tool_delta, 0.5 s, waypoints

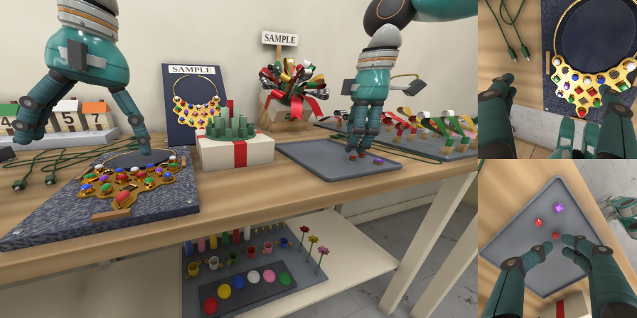R 256 114 363, -1 100 0, -31 0 -95, 13, tips 0 -16 146, 12 14 147, -12 14 147. L -232 76 261, -24 97 -7, 92 25 29, 126, tips 0 75 145, 12 -74 147, -12 -74 147. Base. Head -16 23. Camera 1009, 0 38 92, 100 0 0

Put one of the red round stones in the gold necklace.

R508494509501501498501t500499500i500500500m500500500 L500500500 B500500500
